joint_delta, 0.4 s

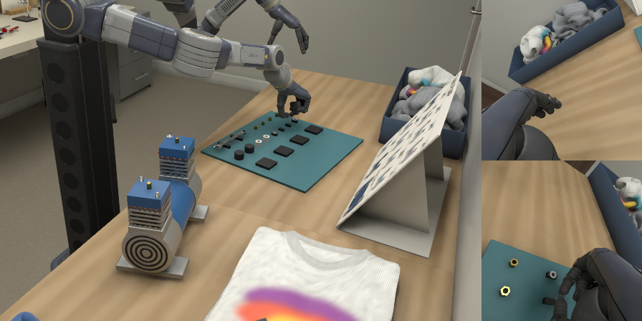R joints -11 78 -100 61 71 -40 20, 480 219 835, 1 0 -100, 49 87 0, 0, tips 17 35 106, 19 56 108, 6 44 68, -10 41 61, -22 40 55. L joints 93 47 -52 116 50 -98 5, 374 448 974, 0 0 -100, -97 -26 0, 96, tips 15 12 123, 21 -106 124, 4 -106 125, -13 -107 122, -28 -104 102. Torso joints 556. Base. Camera 858 -1070 1425, -33 81 -49, 91 40 5

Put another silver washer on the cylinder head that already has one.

R580524497599489481518499t500501499i500498499m500500500r500500500l501500501 L500500500501500499501500 B500500500
